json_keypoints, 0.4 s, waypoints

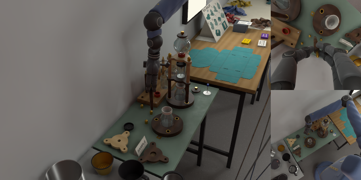R 707 -19 173, 7 8 -99, -40 91 4, 6, tips 0 -16 176, 15 10 177, -15 15 178. Base. Camera 163 998 946, 44 -70 -56, -87 -50 -7
{"arm": {"points": [698.8, -27.8, 291.9, 712.7, -30.5, 172.0, 702.3, -6.9, 173.1], "thumb": [0.0, -16.0, 175.6], "index": [15.2, 9.9, 177.3], "middle": [-15.2, 14.9, 177.6]}, "base": [0.0, 0.0, 0.000]}

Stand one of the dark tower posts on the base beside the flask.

{"arm": {"points": [693.1, -21.7, 267.3, 705.1, -21.6, 147.5, 697.1, -3.3, 148.4], "thumb": [0.0, -11.0, 173.5], "index": [15.2, 7.4, 176.4], "middle": [-15.2, 10.0, 176.4]}}
